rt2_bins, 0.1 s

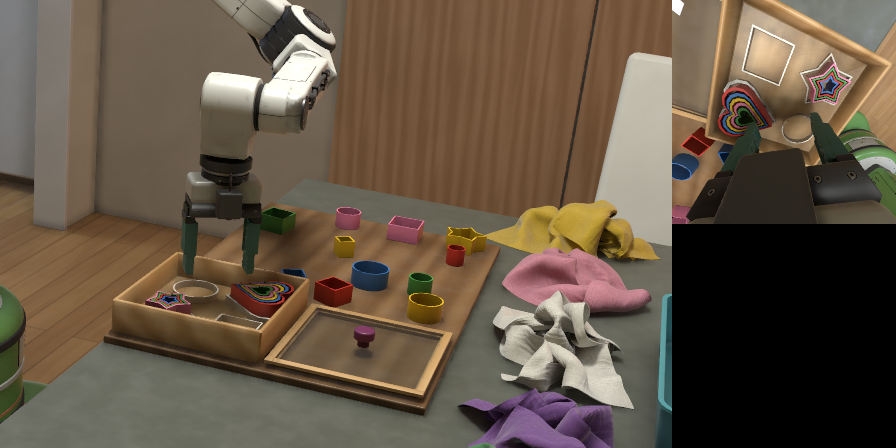R 685 -210 88, 0 0 -100, -74 -67 0, 72. Base. Camera 1384 -1466 643, -37 87 -32, 90 42 11

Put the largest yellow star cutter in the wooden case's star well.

0 136 149 128 128 128 123 60 128 128 128
